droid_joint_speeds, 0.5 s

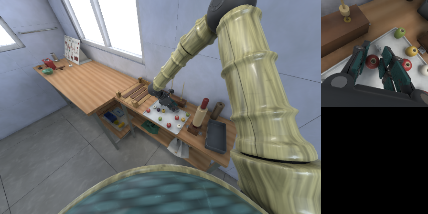R joints 126 4 27 105 111 69 -18, 691 -172 48, -2 -64 -77, -100 3 0, 30. Torso joints 571. Head -6 46. Camera 131 -8 641, 69 -7 -72, -10 -99 0

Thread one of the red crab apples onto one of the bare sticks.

[0.21, 0.05, 0.09, -0.02, 0.01, 0.10, -0.34, 0.76, 0.000, 0.00, 0.00]
